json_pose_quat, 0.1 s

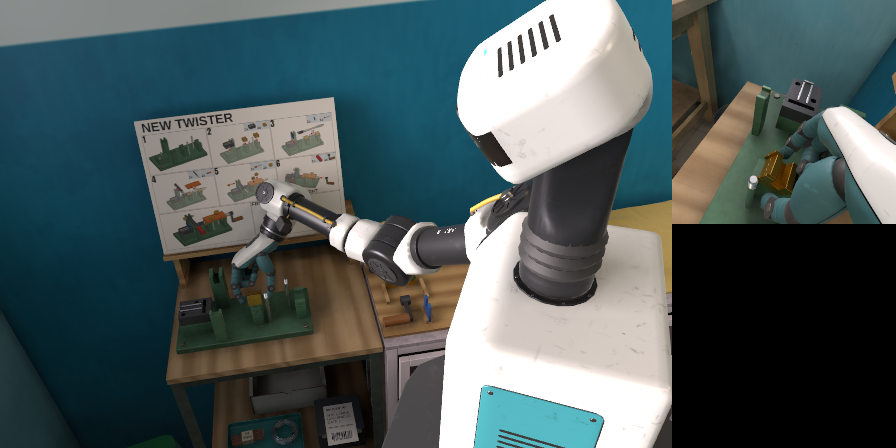R 560 -342 78, -20 34 -92, 87 50 0, 25, tips 15 20 124, 15 75 125, 6 44 74, -10 41 66, -21 39 60. Base. Camera 9 400 911, 34 -73 -59, -93 -37 -7
{"arm": {"position": [0.560, -0.342, 0.078], "rotation": [0.174, -0.492, -0.847, -0.099], "gripper": 0.025, "thumb": [0.015, 0.020, 0.124], "index": [0.015, 0.075, 0.125], "middle": [0.006, 0.044, 0.074], "ring": [-0.010, 0.041, 0.066], "little": [-0.021, 0.039, 0.060]}, "base": [0.000, 0.000, 0.000]}

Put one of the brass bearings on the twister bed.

{"arm": {"position": [0.559, -0.341, 0.075], "rotation": [0.173, -0.492, -0.847, -0.099], "thumb": [0.016, 0.020, 0.124], "index": [0.015, 0.074, 0.126], "little": [-0.021, 0.039, 0.059]}}
